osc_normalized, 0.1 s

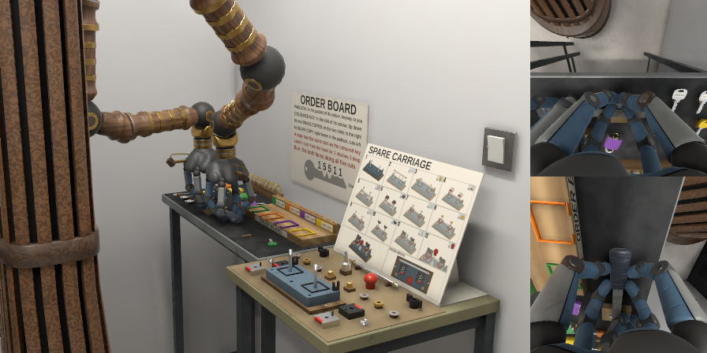R 477 242 24, 6 1 -100, -74 67 -4, 36, tips 0 -31 176, 27 7 176, 4 25 176, -24 -7 175. L 443 358 35, 1 0 -100, -70 71 -1, 10, tips 0 10 179, 11 -2 179, 0 -20 179, -21 1 179. Base. Camera -354 -1538 598, 46 86 -23, 88 -47 0

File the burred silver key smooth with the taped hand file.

[-0.003, -0.068, 0.003, 0.000, 0.000, 0.000, 0.78, 0.000, 0.000, 0.000, 0.000, 0.000, 0.000, 0.000, 0.000, 0.000, 0.000, 0.000, 0.000, 0.000, 0.000, 0.000, 0.000, 0.000, 0.000, 1.00, 0.000, 0.000, 0.000, 0.000, 0.000, 0.000, 0.000, 0.000, 0.000, 0.000, 0.000, 0.000, 0.000, 0.000, 0.000]
